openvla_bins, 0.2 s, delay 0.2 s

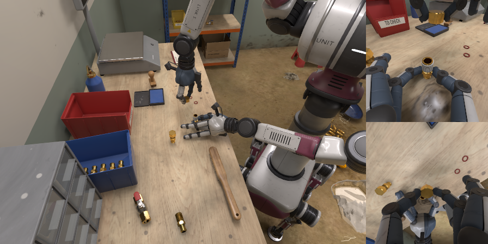R 13 -100 867, 1 69 73, 50 -63 59, 22, tips 0 -21 145, 23 77 145, 0 19 146, -23 77 145. L 56 -5 898, -77 -11 63, 58 -53 61, 14, tips 0 17 143, 23 -78 145, 0 -14 145, -23 -87 141. Camera 1575, -1 -69 -73

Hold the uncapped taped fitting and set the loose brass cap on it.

136 135 121 128 99 98 15 128 128 128 128 128 128 128 129 128 128 128 128 128 128 128 128 128 128 0 128 128 128 128 128 128 128 128 128 128 128 128
